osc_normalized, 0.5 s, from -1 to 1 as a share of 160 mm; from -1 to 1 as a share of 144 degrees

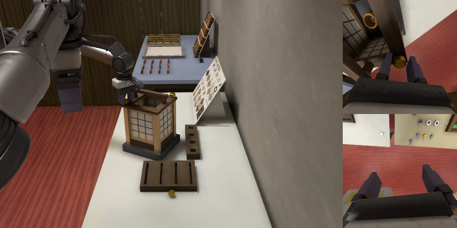R 319 -227 590, 0 0 -100, 9 -100 0, 94. L 418 460 266, -1 2 -100, -88 -48 0, 35. Base. Camera 435 -863 854, 12 88 -45, 99 -15 -2

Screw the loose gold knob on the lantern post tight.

[0.000, 0.000, 0.000, 0.000, 0.000, 0.000, -1.00, 0.000, 0.000, 0.000, 0.000, 0.000, 0.000, 0.69, 0.000, 0.000, 0.000]
